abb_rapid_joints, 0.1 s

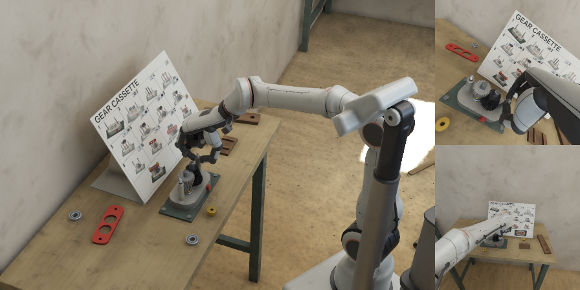R joints -13 -3 112 13 45 -45, 568 200 84, -1 7 -100, 84 54 2, 2, tips 25 49 154, 26 82 156, 9 63 89, -15 61 79, -31 59 72. Torso joints 325. Base. Camera -624 947 1246, 65 -44 -62, -57 -82 -1
MoveAbsJ [-12.7,-3.3,111.5,13.0,44.7,-45.1], vmax, fine, tool0;
g_MoveTo 2.5;
Set_thumb [24.9,49.0,154.1];
Set_index [25.6,82.2,156.4];
Set_middle [9.3,63.4,89.4];
Set_ring [-14.7,60.6,79.3];
Set_little [-31.1,59.0,71.9];
Set_torso [325.1];
Set_base [0.0,0.0,0.0];

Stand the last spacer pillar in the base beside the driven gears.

MoveAbsJ [-12.7,-3.2,112.1,13.7,43.7,-45.3], vmax, fine, tool0;
g_MoveTo 0.0;
Set_thumb [25.6,59.5,149.8];
Set_index [27.8,72.2,151.9];
Set_middle [9.3,62.9,89.7];
Set_ring [-14.2,60.3,79.6];
Set_little [-30.2,58.6,72.4];
